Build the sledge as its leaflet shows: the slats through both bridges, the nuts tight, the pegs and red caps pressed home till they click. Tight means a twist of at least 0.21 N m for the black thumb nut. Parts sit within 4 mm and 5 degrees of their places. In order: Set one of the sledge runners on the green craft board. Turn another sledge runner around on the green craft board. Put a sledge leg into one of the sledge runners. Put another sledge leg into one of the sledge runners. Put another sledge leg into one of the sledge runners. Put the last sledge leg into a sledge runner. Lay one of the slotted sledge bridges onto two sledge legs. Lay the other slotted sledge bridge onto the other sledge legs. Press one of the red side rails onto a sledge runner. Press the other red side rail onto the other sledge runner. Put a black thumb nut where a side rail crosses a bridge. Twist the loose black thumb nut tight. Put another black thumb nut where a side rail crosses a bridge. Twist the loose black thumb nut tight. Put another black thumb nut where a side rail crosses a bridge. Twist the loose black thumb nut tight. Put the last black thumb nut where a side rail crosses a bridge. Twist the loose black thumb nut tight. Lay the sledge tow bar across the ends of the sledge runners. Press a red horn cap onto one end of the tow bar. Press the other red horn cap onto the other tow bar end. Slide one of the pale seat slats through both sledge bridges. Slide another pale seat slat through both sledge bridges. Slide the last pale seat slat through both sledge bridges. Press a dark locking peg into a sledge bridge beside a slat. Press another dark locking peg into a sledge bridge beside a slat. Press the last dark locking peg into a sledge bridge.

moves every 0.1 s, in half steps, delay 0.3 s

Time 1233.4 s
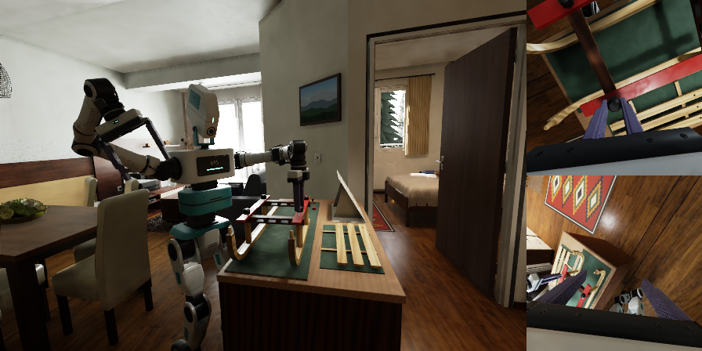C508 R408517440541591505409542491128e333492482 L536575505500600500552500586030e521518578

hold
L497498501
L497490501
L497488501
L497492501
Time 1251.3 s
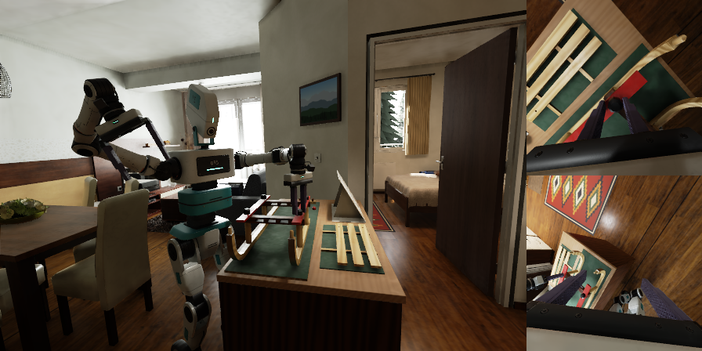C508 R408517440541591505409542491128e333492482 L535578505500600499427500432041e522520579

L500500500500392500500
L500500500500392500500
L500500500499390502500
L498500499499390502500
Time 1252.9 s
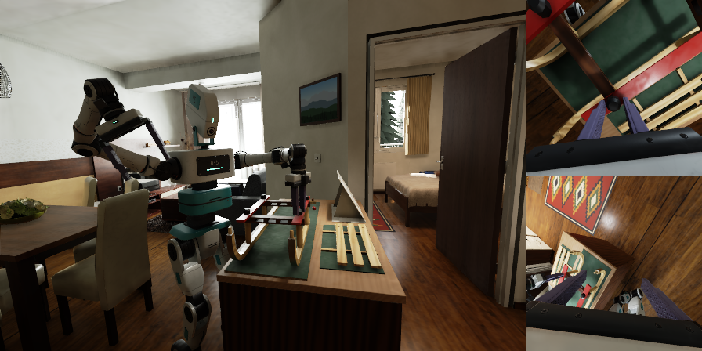C508 R408517440541591505409542491128e333492482 L535578505500600500560500580041e522520578

L500500500500390500500
L500500500500390500500
L500500500500394500500
L500500500500408500500
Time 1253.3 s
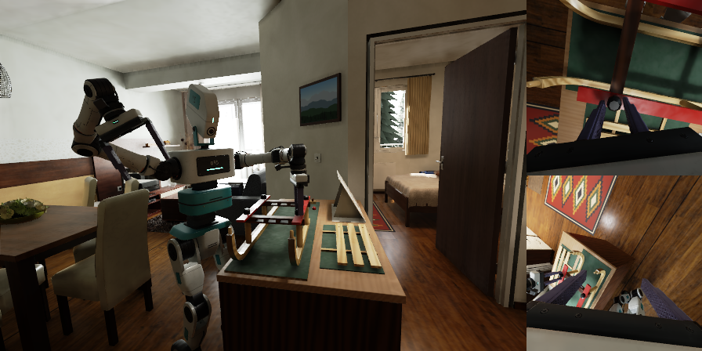C508 R408517440541591505409542491128e333492482 L535578505500600500472500596041e521520578

L500500500500426500500
L500500500500454500500
hold
L500500500500498500500
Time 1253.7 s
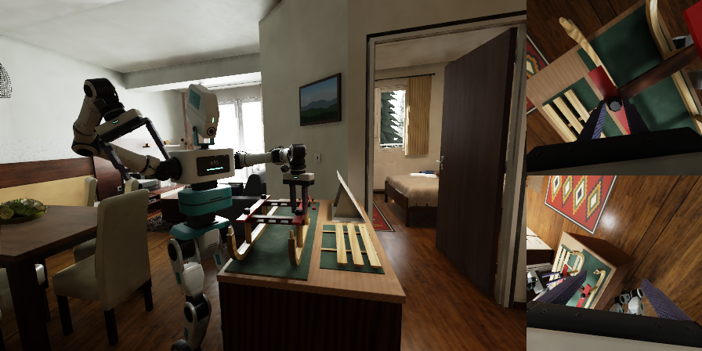C508 R408517440541591505409542491128e333492482 L535578505500600500418500557041e521520578

hold
L500500500500500500460
hold
hold
hold
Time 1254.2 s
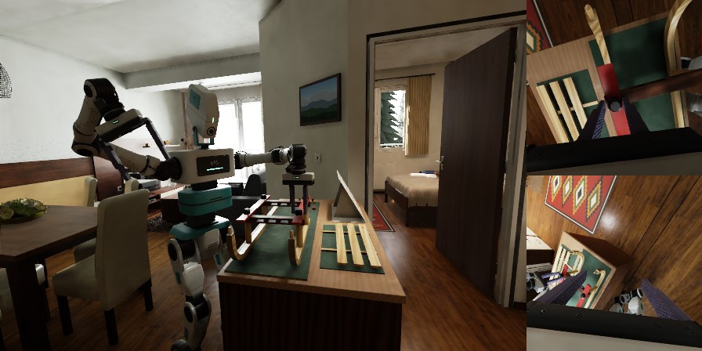C508 R408517440541591505409542491128e333492482 L535578505500600500408500539041e521520578

L502500501500502500500
L502500501500522500500
L502500501500550500500
L502500501500578500500
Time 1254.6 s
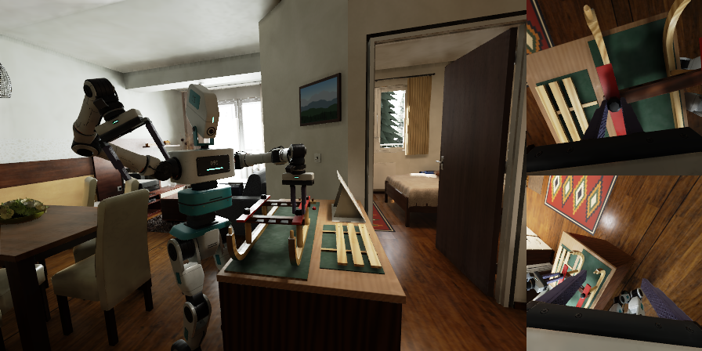C508 R408517440541591505409542491128e333492482 L535578505500600500408500539030e521520578

L502500501500598500500
L502500501500606500500
L502500501498608499500
L502500501500608500500
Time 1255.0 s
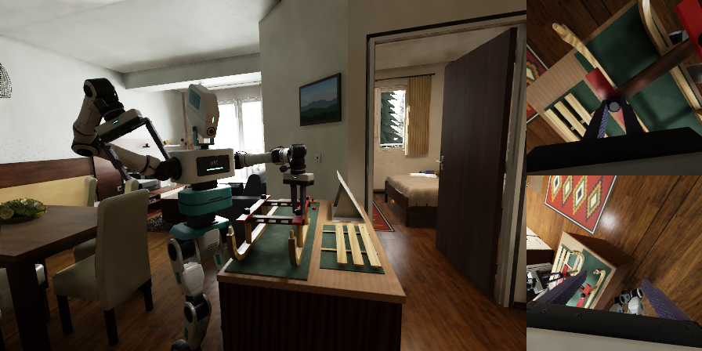C508 R408517440541591505409542491128e333492482 L535578505500600500434500575030e521520578

L502500501500608500500
L502500501498608499500
L502500501500608500500
L502500501500608500500
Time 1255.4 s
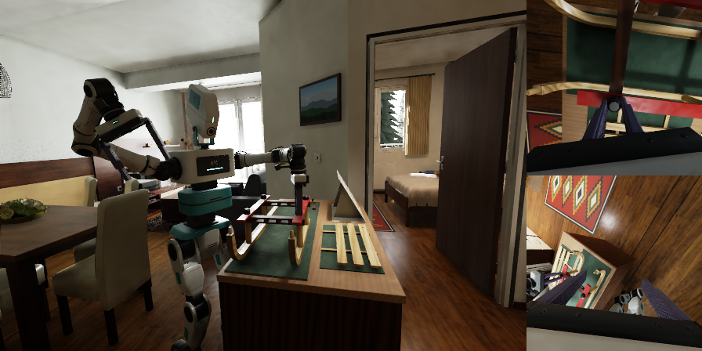C508 R408517440541591505409542491128e333492482 L535578505500600500521500598030e522520578

L502498501500610500500
L502498501500610500500
L502498501500608500500
L502498501500608500500
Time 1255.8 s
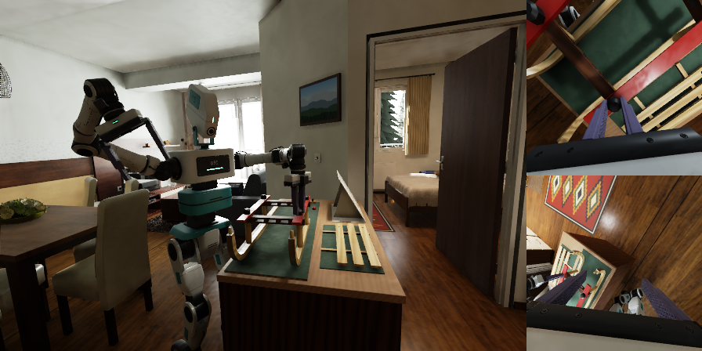C508 R408517440541591505409542491128e333492482 L535578505500600500581500559030e522520578

L502498501500608500500
L502498501500608500500
L502498501500608500500
L502498501500608500500
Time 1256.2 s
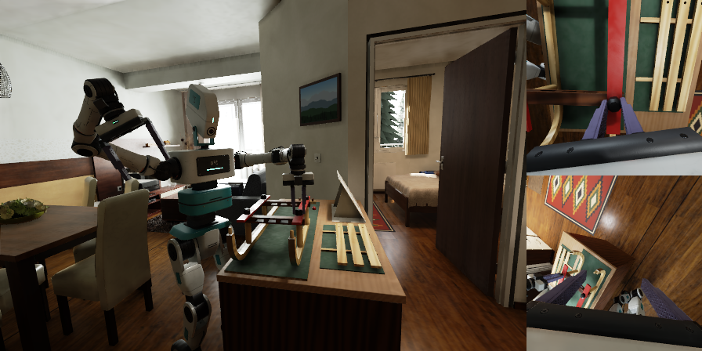C508 R408517440541591505409542491128e333492482 L535578505500600500598500480030e522520578

L502498501500610500500
L502498501500610500500
L502498501500608500500
L502498501500608500500
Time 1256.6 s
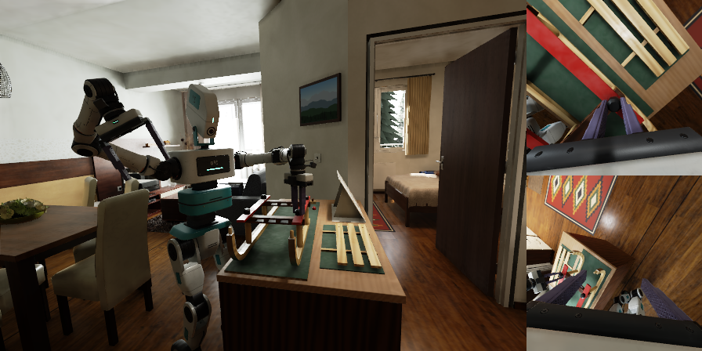C508 R408517440541591505409542491128e333492482 L535578505500600500552500414030e522520578

L502498501500608500500
L502498501500608500500
L502498501500608500500
L502498501500594500500
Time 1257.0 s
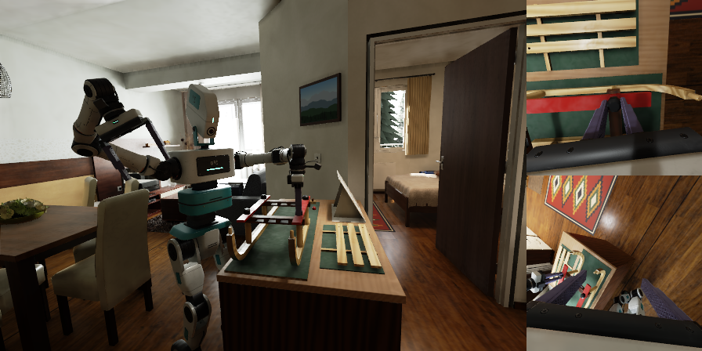C508 R408517440541591505409542491128e333492482 L535578505500600500462500408030e522520578

L502498501500574500500
L502498501500544500500
L502498501500516500500
hold
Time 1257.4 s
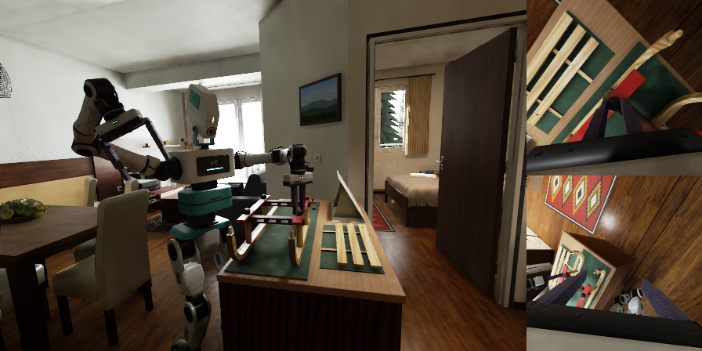C508 R408517440541591505409542491128e333492482 L535579505500600500414500449030e522520578

hold
L502498501500500500511
hold
hold
hold
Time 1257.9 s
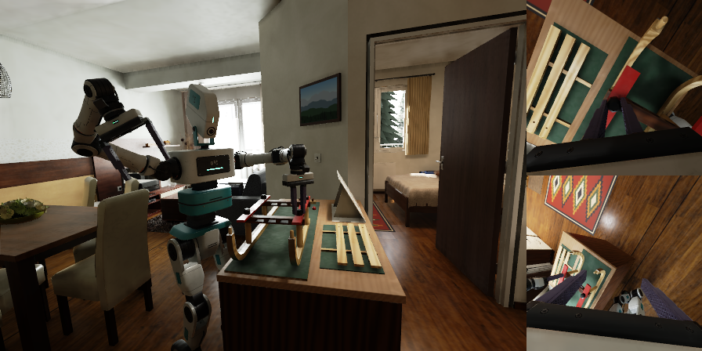C508 R408517440541591505409542491128e333492482 L535579505500600500408500462030e522520578

L502498501500498500500
hold
L498500499500488500500
L498500499500464500500
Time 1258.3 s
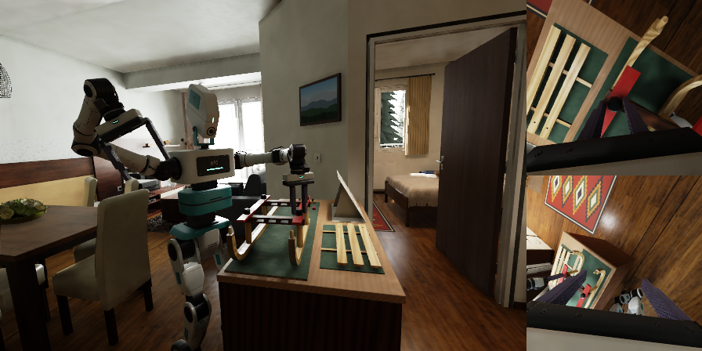C508 R408517440541591505409542491128e333492482 L535578505500600500408500462041e522520578

L500500500500436500500
L500500500500412500500
L500500500500398500500
L500500500500392500500
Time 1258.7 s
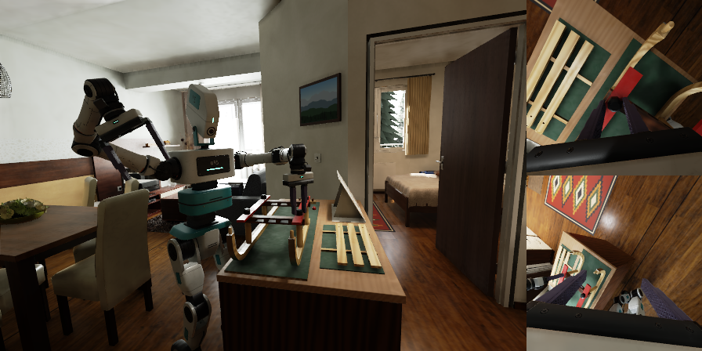C508 R408517440541591505409542491128e333492482 L535578505500600500413500450041e522520578

L500500500500392500500
L500500500500392500500
L500500500500390500500
L500500500500390500500
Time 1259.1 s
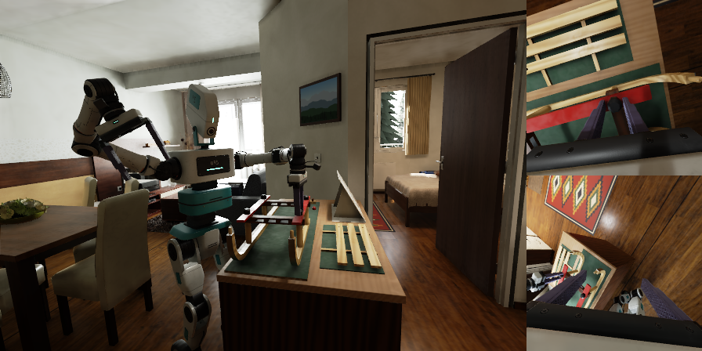C508 R408517440541591505409542491128e333492482 L535578505500600500480500402041e522520578

L500500500500392500500
L500500500498392499500
L500500500498392499500
L500500500500392500500
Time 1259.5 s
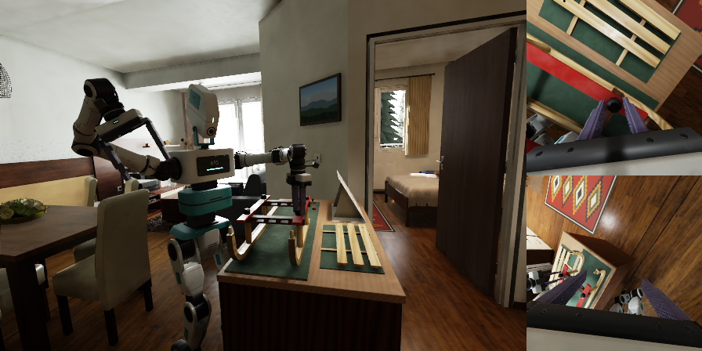C508 R408517440541591505409542491128e333492482 L535578505500600500550500414041e522520578

L500500500500390500500
L500500500500390500500
L500500500500392500500
L498500499500392500500
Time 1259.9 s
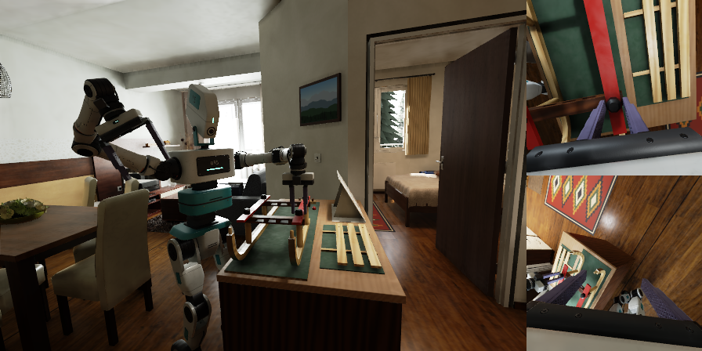C508 R408517440541591505409542491128e333492482 L535578505501600500598499479041e522520578

L500500500498392499500
L500500500498392499500
L500500500500392500500
L500500500500392500500
